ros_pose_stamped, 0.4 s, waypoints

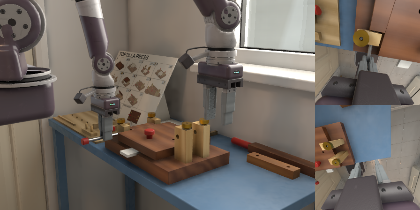R 448 -333 191, 0 1 -100, 0 -100 -1, 42. L 362 51 61, 0 0 -100, 0 -100 0, 9. Base. Camera -123 -876 409, 58 78 -24, 80 -59 -1
right_pose: {position: {x: 0.4480, y: -0.3334, z: 0.1909}, orientation: {x: -1.000, y: 0.001, z: 0.000, w: 0.003}}
right_gripper: {position: 0.0423}
left_pose: {position: {x: 0.3620, y: 0.0506, z: 0.0605}, orientation: {x: 1.000, y: -0.002, z: -0.001, w: 0.001}}
left_gripper: {position: 0.0090}
base: {forward: 0.0000, left: 0.0000, turn_left: 0.000}

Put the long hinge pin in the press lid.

right_pose: {position: {x: 0.4481, y: -0.3334, z: 0.1908}, orientation: {x: -1.000, y: 0.001, z: 0.000, w: 0.003}}
left_pose: {position: {x: 0.3885, y: 0.0504, z: 0.0604}, orientation: {x: 1.000, y: -0.002, z: -0.001, w: 0.001}}
left_gripper: {position: 0.0000}
base: {forward: 0.0001, left: -0.0001, turn_left: 0.000}
